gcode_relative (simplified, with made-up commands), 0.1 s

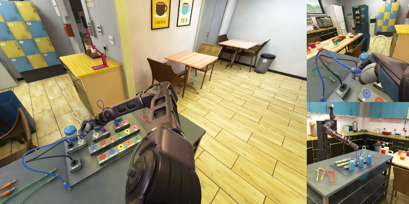R 489 -388 187, 33 63 -70, 88 -47 -1, 0, tips 13 35 104, 14 43 104, 6 38 52, -8 36 47, -18 35 43. Base. Head -78 37. Camera 68 -89 683, 16 -78 -60, -98 -20 0

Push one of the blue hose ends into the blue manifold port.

G91 G1 X0.5 Y-7.8 Z-16.1 A0.0 B0.0 C0.0 S0.4
M100 (thumb) 1.0 4.1 -3.0
M100 (index) 1.0 -4.0 -3.0
